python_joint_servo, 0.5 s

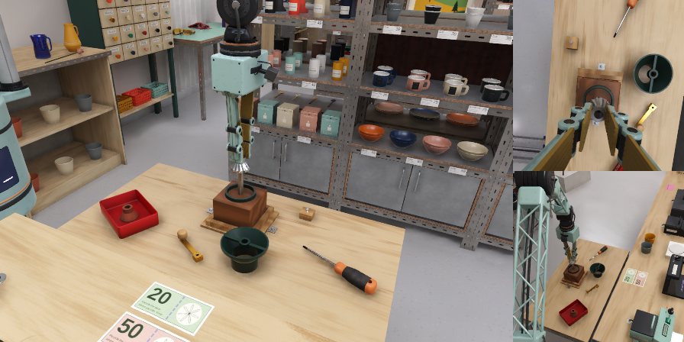R joints -19 42 101 0 37 20, 773 259 1015, 0 0 -100, -1 -100 0, 25. Torso joints 226. Base. Camera 1168 -457 1417, -38 78 -49, 89 45 2
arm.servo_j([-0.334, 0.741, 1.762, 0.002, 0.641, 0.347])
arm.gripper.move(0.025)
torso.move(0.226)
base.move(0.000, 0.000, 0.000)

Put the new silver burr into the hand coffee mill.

arm.servo_j([-0.335, 0.824, 1.779, 0.002, 0.539, 0.347])
arm.gripper.move(0.001)
